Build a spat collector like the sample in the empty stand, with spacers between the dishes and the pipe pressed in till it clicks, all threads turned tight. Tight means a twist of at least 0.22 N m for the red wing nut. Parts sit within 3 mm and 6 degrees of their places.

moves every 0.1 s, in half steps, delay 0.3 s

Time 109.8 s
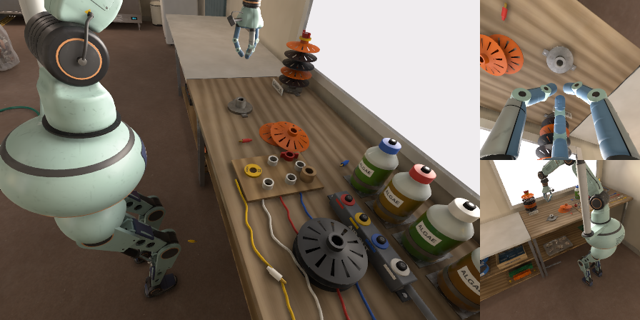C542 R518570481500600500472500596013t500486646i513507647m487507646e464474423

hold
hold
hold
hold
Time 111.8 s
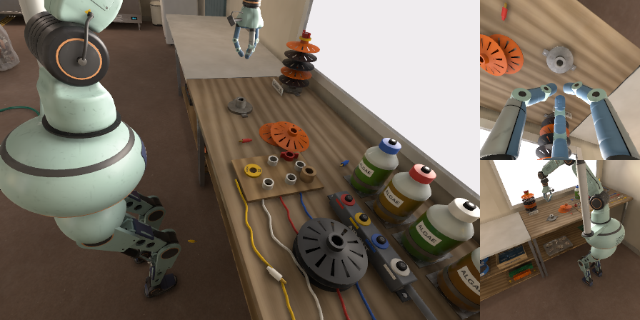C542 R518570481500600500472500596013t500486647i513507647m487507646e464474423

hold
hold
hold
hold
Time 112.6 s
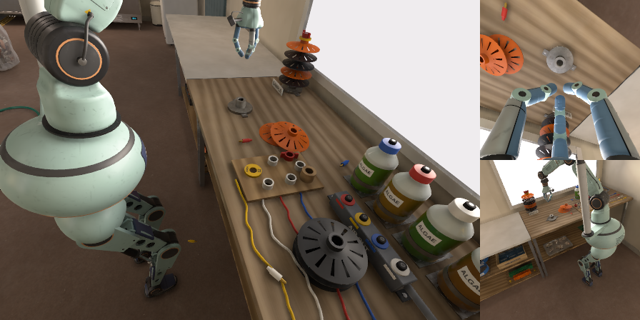C542 R518570481500600500472500596013t500486647i513507647m487507646e464474423

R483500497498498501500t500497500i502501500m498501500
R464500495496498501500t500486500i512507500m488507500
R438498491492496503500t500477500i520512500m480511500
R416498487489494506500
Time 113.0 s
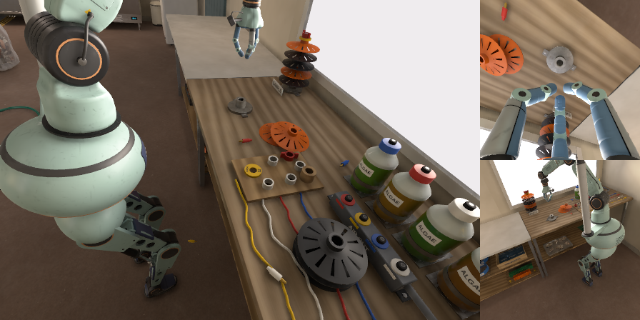C542 R517570481500600500472500596013t500486647i513507647m487507647e463474423

R399498485486494508500
R387498482484492509500
R384498481484490509500
R381498481483490510500
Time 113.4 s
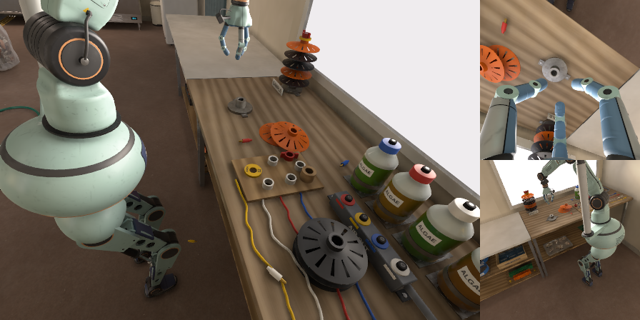C542 R502570478497600493468506595054t500464647i530518647m470517647e456469421

R383498482483492510500
R383498482483492510500
R381498481486492511500
R384498481490494510500
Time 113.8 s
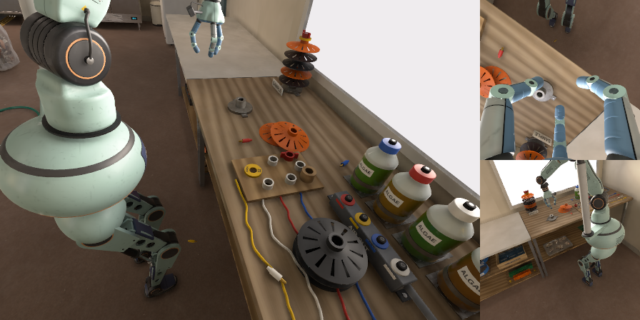C542 R476570474492598481461515591060t500462647i533519647m467519647e447465419

R395498483492496509500
R412498485494498505500
R436500490
R458500494
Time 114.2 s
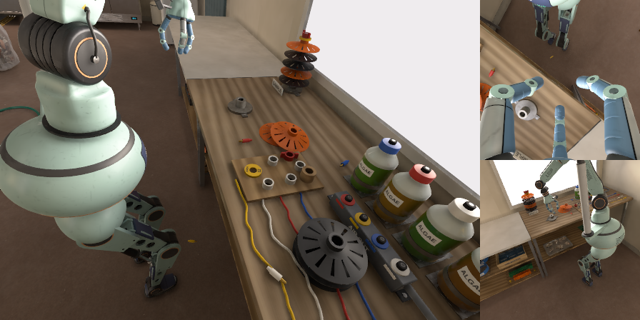C542 R451569470488595471455521587060t500462647i533519647m467519647e440462418

R480500497500500503500
R494500499
hold
hold
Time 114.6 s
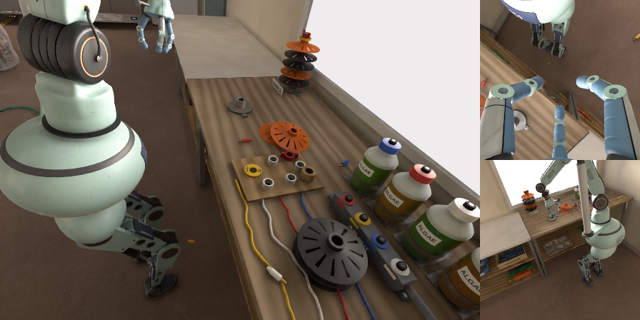C542 R438569468487594469454522586060t500462647i533519647m467519647e437461417

R490500507488504511500
R481502514475508523500
R477506519462510536500
R474506519452512543500
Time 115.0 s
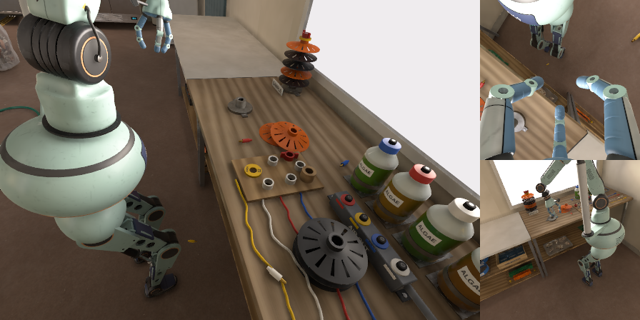C542 R438569467485594468454522586060t500462647i533519647m467519647e437462419

R473506517456512538500
R472506516467508527500
R472502513483504515500
R477500509495502506500
